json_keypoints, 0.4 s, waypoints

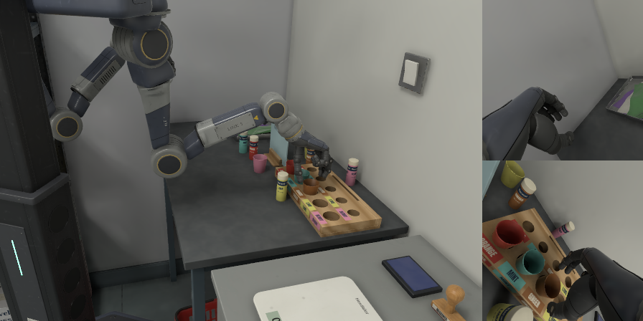R 281 -598 945, -21 -19 -96, 65 -76 1, 60, tips 15 9 125, 24 84 125, 6 84 126, -10 40 66, -21 39 60. L 567 -43 1111, 41 -21 -89, -91 -3 -41, 28, tips 15 -25 125, 21 -68 126, 4 -68 125, -12 -69 121, -27 -71 109. Base. Camera -696 -636 1451, 87 22 -44, 26 -97 3
{"right": {"points": [305.5, -575.2, 1060.5, 254.3, -567.4, 945.0, 306.9, -628.2, 945.5], "thumb": [15.4, 8.7, 124.6], "index": [24.3, 84.0, 125.3], "middle": [6.4, 84.1, 125.7], "ring": [-9.7, 39.9, 66.2], "little": [-21.3, 38.8, 59.7]}, "left": {"points": [518.1, -17.4, 1217.8, 545.1, -43.8, 1101.4, 588.7, -42.3, 1121.1], "thumb": [15.0, -25.2, 124.6], "index": [20.8, -68.2, 125.7], "middle": [4.2, -68.0, 125.1], "ring": [-12.3, -68.9, 121.3], "little": [-27.5, -71.0, 108.9]}, "base": [0.0, 0.0, 0.000]}

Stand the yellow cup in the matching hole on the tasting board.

{"right": {"points": [433.8, -589.8, 1114.9, 397.8, -569.7, 995.3, 456.7, -624.2, 995.3], "thumb": [15.5, 9.1, 124.6], "index": [24.2, 84.2, 125.3], "middle": [6.4, 83.5, 125.7], "little": [-21.1, 38.9, 59.8]}, "left": {"points": [518.3, -17.5, 1217.7, 545.2, -43.9, 1101.2, 589.2, -42.4, 1121.0], "thumb": [14.5, -24.7, 124.5], "index": [20.9, -68.5, 126.0], "middle": [4.2, -68.1, 125.1], "ring": [-12.4, -69.3, 121.2], "little": [-27.3, -70.8, 108.7]}, "base": [-0.2, -0.1, 0.000]}
